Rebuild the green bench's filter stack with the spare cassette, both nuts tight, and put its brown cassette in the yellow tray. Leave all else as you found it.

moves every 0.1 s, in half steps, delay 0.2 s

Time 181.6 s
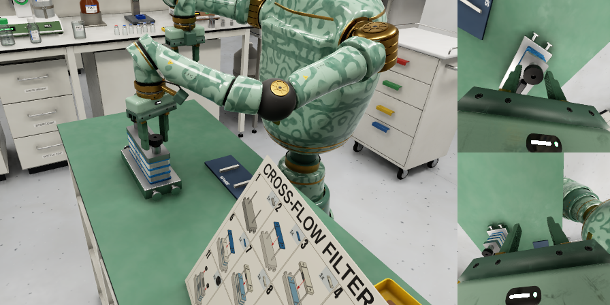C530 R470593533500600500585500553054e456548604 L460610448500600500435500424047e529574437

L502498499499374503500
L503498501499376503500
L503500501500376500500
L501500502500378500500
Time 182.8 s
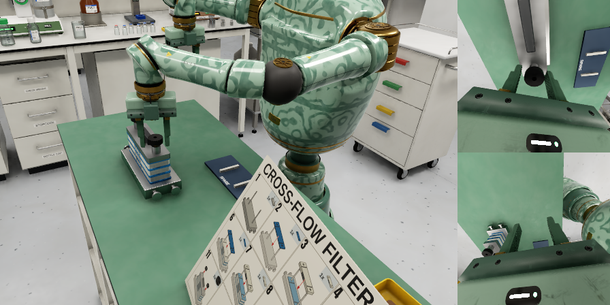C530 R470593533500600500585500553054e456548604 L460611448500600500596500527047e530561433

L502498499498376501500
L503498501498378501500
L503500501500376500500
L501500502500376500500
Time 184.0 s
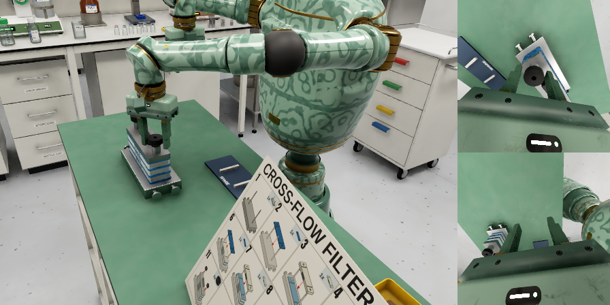C530 R470593533500600500585500553054e456548604 L460611448501600500402501519047e530547434

hold
L503500501501496502500
hold
hold
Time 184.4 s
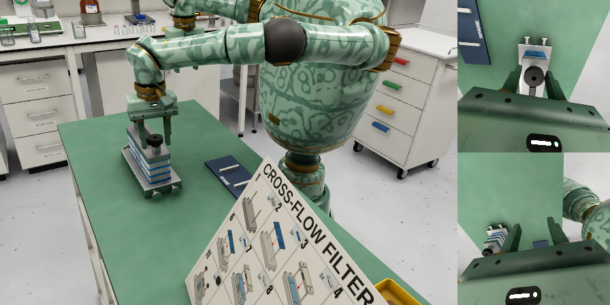C530 R470592533500600500585500553054e456548604 L460610448501600500407500464047e529542435

L500498500500500500477
hold
hold
hold
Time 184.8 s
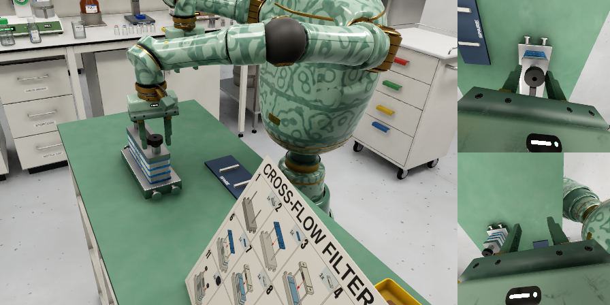C530 R470592533500600500585500553054e456548604 L460610448500600500407500464042e530542435

L503498501500510500500
L503498501500550500500
L501498502502594499500
L501498502502618499500
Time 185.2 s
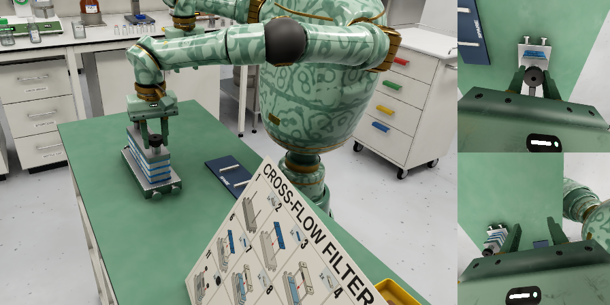C530 R470593533500600500585500553054e456548604 L460610448500600500406500466034e530542435

L501498502502624499500
L501498502501622497500
L501498502501620497500
L501498502501622497500
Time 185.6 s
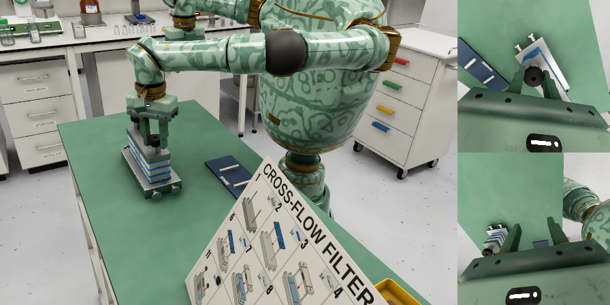C530 R470593533500600500585500553054e456548604 L460611448500600500409500541034e530548433

L501498502501624497500
L501496502502624499500
L501496502502624499500e500518500
L501496502502624499500
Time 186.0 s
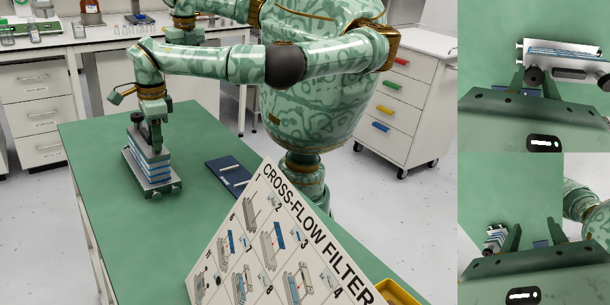C530 R470593533500600500585500553054e456548604 L460611448500600500473500596034e530554432

L501496502502622499500
L501496502502622499500
L501496502502622499500
L501496502501624497500
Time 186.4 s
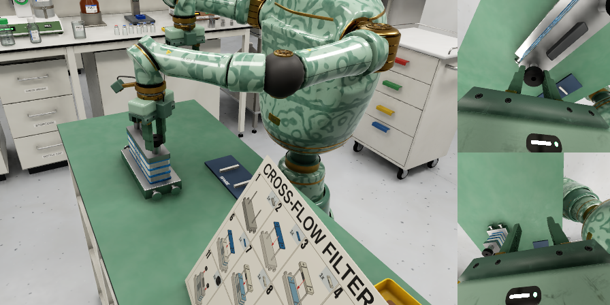C530 R470593533500600500585500553054e456548604 L460611448500600500558500582034e530558432

L500496500501622497500
L498496501501622497500
L498494501501622497500
L498494501501622497500
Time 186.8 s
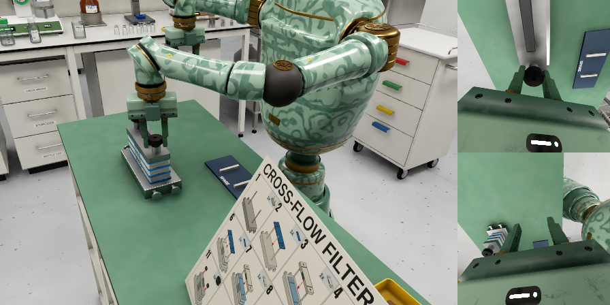C530 R470592533500600500585500553054e456548604 L460611448500600500600500507034e530563433

L498494501500622500500
L498494501500624500500
L498494501500624500500
L498494501500624500500
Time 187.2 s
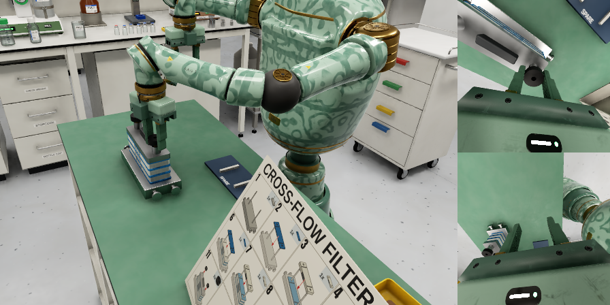C530 R470592533500600500585500553054e456548603 L460611448500600500570500428034e530568434

L496494502500624500500
L496494502500624500500
L496494502500614500500
L496494502500580500500
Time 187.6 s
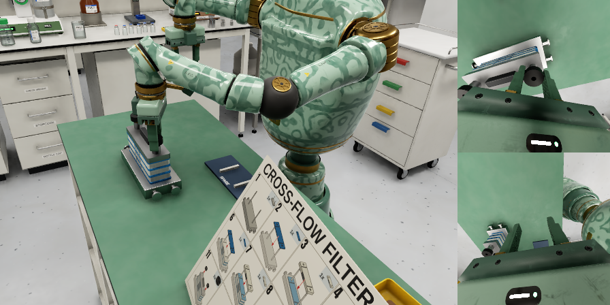C530 R470592533500600500585500553054e456548604 L460611448500600500488500401034e530572436

L496494502500540500515
L496494502500514500513
hold
hold
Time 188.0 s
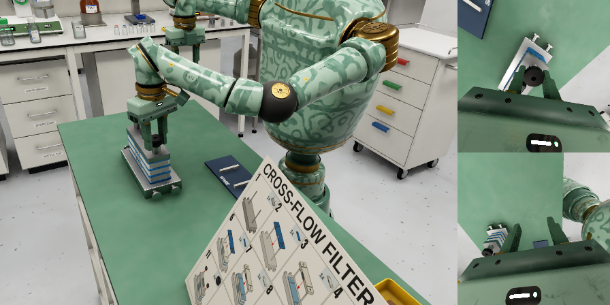C530 R470592533500600500585500553054e456548603 L460611448500600500435500424037e529575438

L503498501500492500500
L503498501500450500500
L503500501500404500500
L502500499500382500500
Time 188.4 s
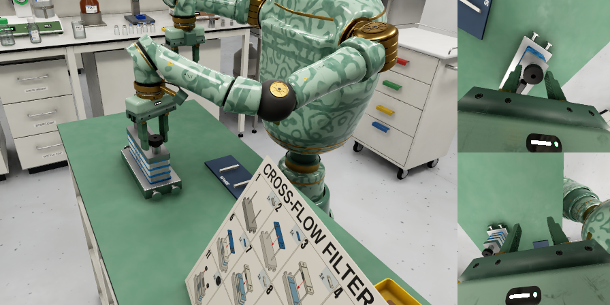C530 R470593533500600500585500553054e456548604 L460611448500600500435500424047e529574438

L502500499500378500500
L502498499499376503500
L501500502499378503500
L501498502500374500500
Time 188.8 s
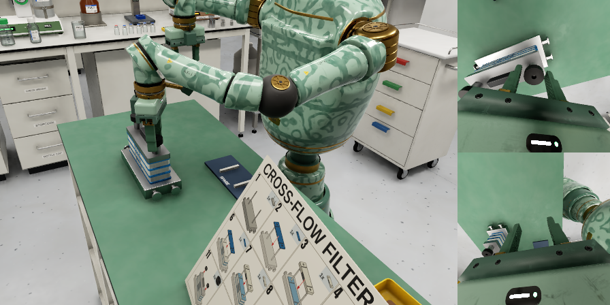C530 R470593533500600500585500553054e456548604 L460611448501600500506500400047e529571436

L503500501500376500500
L502498499498376501500
L502500499498376501500
L500498500500374500500
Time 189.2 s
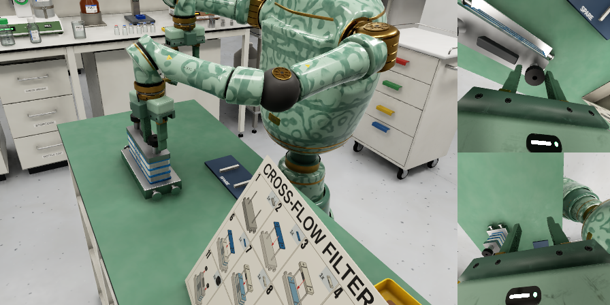C530 R470593533500600500585500553054e456548604 L460611448500600500581500442047e530566434

L501498502501376502500
L503498501498378501500
L502500499498376501500
L502500499500376500500
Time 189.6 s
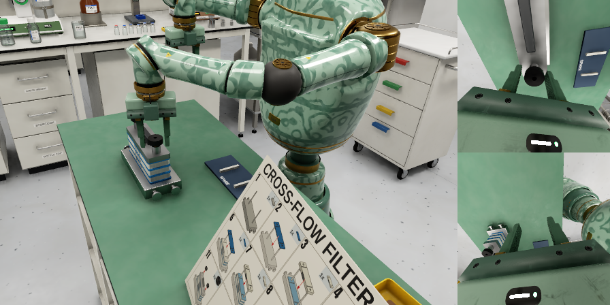C530 R470593533500600500585500553054e456548604 L460611449500600500596500526047e530562433

L502498499501376502500
L503498501500376500500
L503498501498376501500
L501500502498376501500
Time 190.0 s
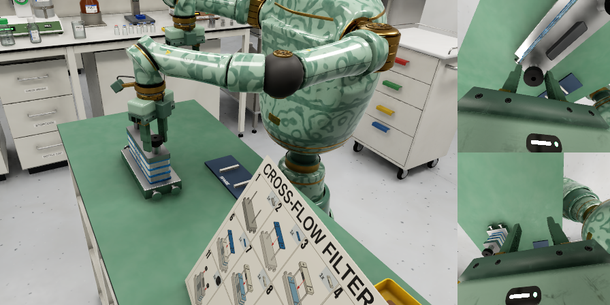C530 R470593533500600500585500553054e456548604 L460611448500600500540500592047e530557432

L501500502498376501500
L500498500500376500500
L502498499501376502500e499470503
L503500501498376501500
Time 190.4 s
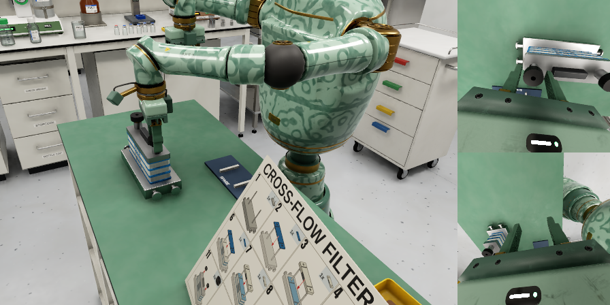C530 R470593533500600500585500553054e456548604 L460611448500600499453501588047e530552433

L503498501498378501500
L503498501498376501500
L502500499498384501500
L502500499498426501500
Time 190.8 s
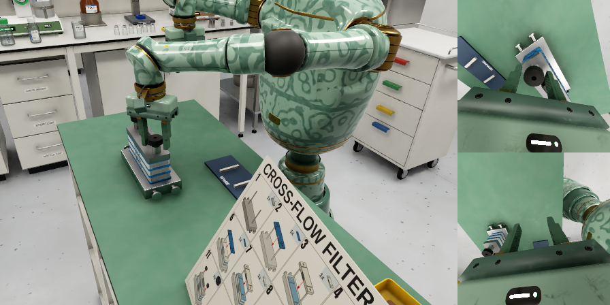C530 R470593533500600500585500553054e456548604 L460611448500600500402500519047e530547434

hold
hold
hold
L500498500500500500477
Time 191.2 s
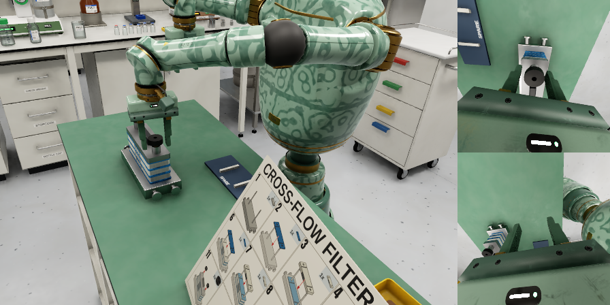C530 R470593533500600500585500553054e456548604 L460611448500600500407500464047e530543435

hold
hold
hold
L502498504502528499500
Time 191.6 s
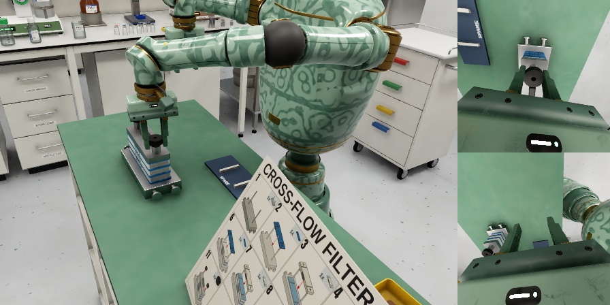C530 R470593533500600500585500553054e456548604 L460611448500600500407500464033e530543435

L502498504502574499500
L502498504502608499500
L502498504504622498500e502520495
L502498504504626498500
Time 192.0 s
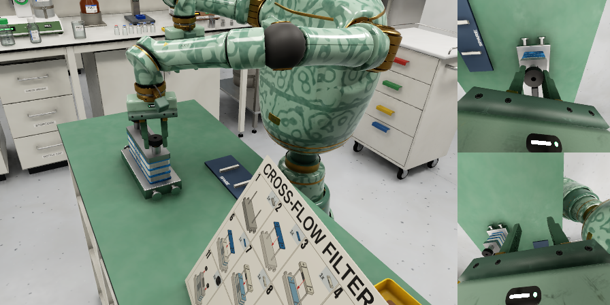C530 R470593533500600500585500553054e456548604 L460611448500600499401500486032e530545434

L502498504503624496500
L502498504503624496500
L502496504503622496500
L502496504501626497500
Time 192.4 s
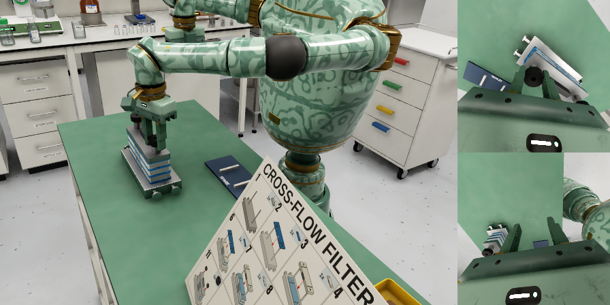C530 R470593533500600500585500553054e456548604 L460611448499600499426500568033e530550432

L502496504501624497500
L501496502501624497500
L501496502501624497500
L501496502502624499500
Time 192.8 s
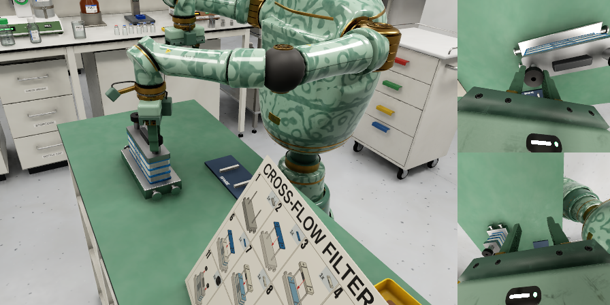C530 R470593533500600500585500553054e456548604 L460611448500600500505500600032e530555432

L501496502502622499500
L501496502502622499500
L500494500501622497500
L500494500501622497500
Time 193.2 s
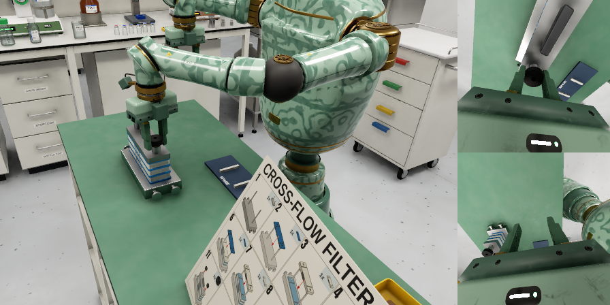C530 R470592533500600500585500553054e456548604 L460611448500600500581500559032e530561432

L500494500501622497500
L498494501501622497500
L498494501501624497500
L497494499501622497500
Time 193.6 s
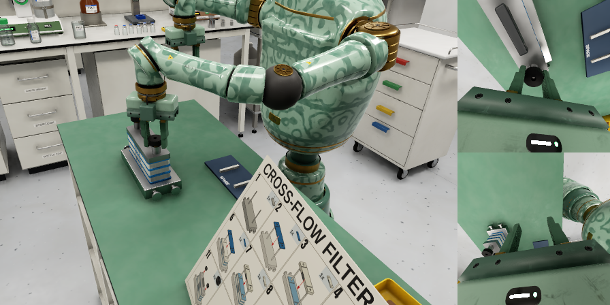C530 R470592533500600500585500553054e456548604 L460611448500600500597500476032e530566433

L497494499499626498500
L497494499500624500500
L496494500500624500500
L496494500499622498500
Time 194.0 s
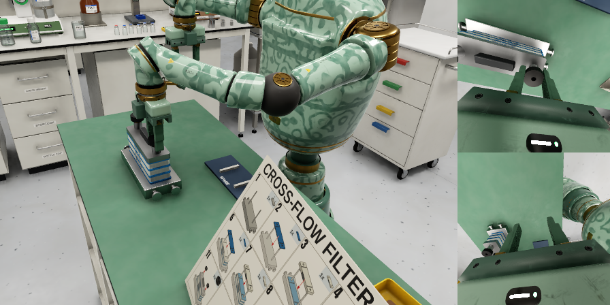C530 R470592533500600500585500553054e456548604 L461612448500600500543500410032e530570435

L496492502499624498500
L496492502500600500500
L496492502500560500500
L496492502500526500515
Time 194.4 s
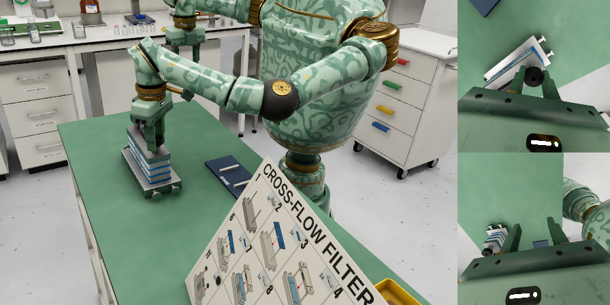C530 R470592533500600500585500553054e456548604 L461612448500600500457500410032e530574437

hold
hold
hold
L502500499500474500500
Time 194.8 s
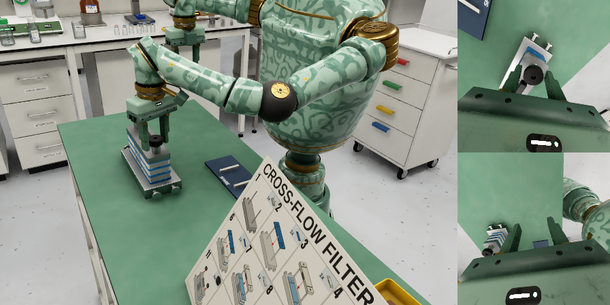C530 R470592533500600500585500553054e456548604 L460611448500600500433500425047e529575438

L503500501500426500500
L501500502500390500500
L501500502498378501500
L502500499498376501500
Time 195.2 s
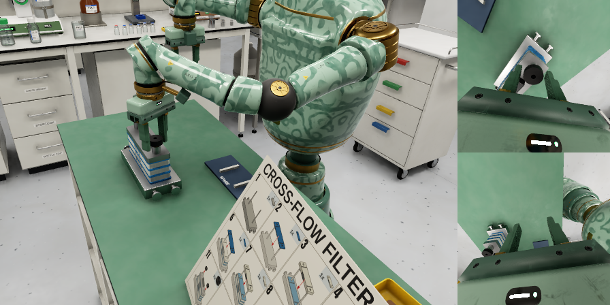C530 R470593533500600500585500553054e456548604 L460611448500600500453500412047e529574437

L502498499501376502500
L503498501501376502500
L503498501500376500500
L501500502500376500500
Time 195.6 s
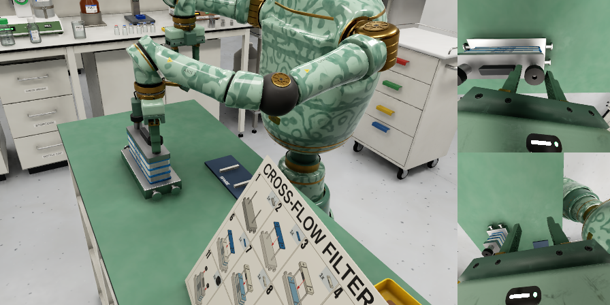C530 R470593533500600500585500553054e456548604 L460611448500600500538500408047e530570435

L500498500498376501500
L502500499498376501500
L502498499500378500500
L503500501500376500500
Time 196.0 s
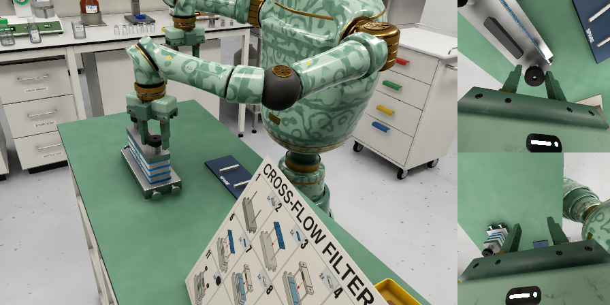C530 R470593533500600500585500553054e456548604 L460611448500600500596500472047e530565434

L501498502498376501500
L501498502498376501500
L502498499501376502500
L502500499501376502500
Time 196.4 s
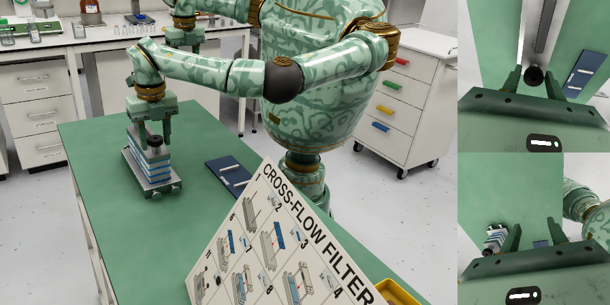C530 R470593533500600500585500553054e456548604 L460611448500600500582500557047e530561433

L502500499500376500500
L501498502498378501500e498468501
L501498502498376501500
L503498501500376500500
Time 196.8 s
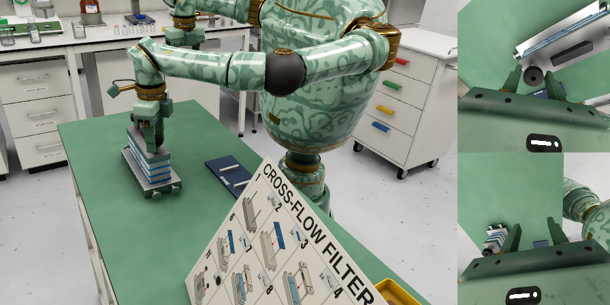C530 R470593533500600500585500553054e456548604 L460611448500600500508500600047e530556432

L502498499500374500500
L502500499498376501500
L503500501498378501500
L503500501498376501500
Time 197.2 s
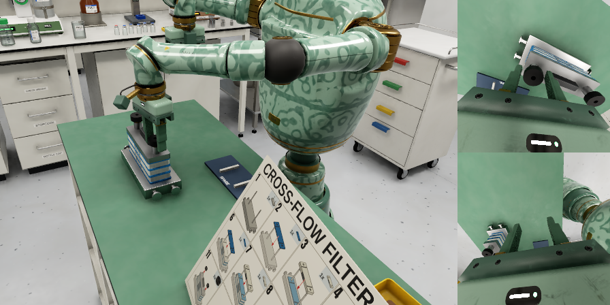C530 R470592533500600500585500553054e456548604 L460611448500600500427500568047e530550433

L502498499498376501500
L500498500500402500500
L501498502501450502500
hold
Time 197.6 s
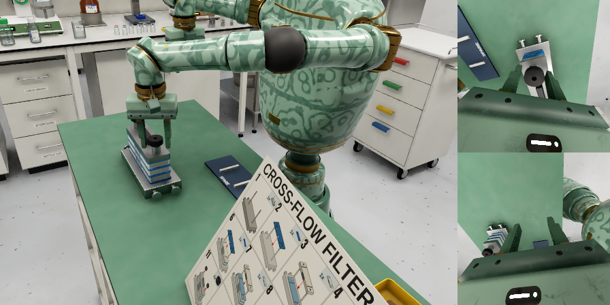C530 R470593533500600500585500553054e456548604 L460611448501600500401500486047e530545434

hold
hold
L500498500500500500460
L500500500500500500460
